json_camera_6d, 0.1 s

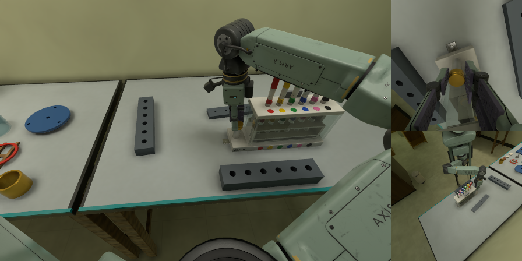R 127 -29 568, 16 72 68, 28 -69 66, 27. Base. Head 26 46. Camera 482, 0 -69 -72
{"arm": {"position": [0.127, -0.029, 0.568], "rotation": [-0.947, -0.080, 0.312, 0.278, -0.694, 0.665], "gripper": 0.027}, "base": [0.000, 0.000, 0.000], "head": [0.453, 0.803]}

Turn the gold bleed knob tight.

{"arm": {"position": [0.128, -0.026, 0.565], "rotation": [-0.974, 0.011, 0.225, 0.150, -0.714, 0.684], "gripper": 0.032}, "base": [0.000, 0.000, 0.000], "head": [0.454, 0.803]}
